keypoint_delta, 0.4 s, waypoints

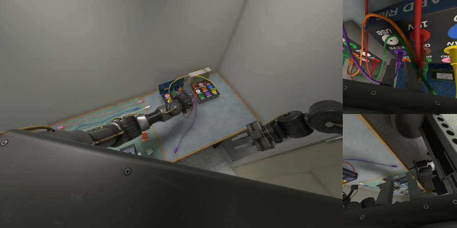R 293 555 165, -62 78 -9, 15 0 -99, 27. L 81 675 535, 11 72 68, -99 0 16, 18. Base. Head 12 60. Camera 759, 0 87 50, 100 0 0

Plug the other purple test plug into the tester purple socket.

R382525534498499462519498467 L464419471526473525516492503 B500500500
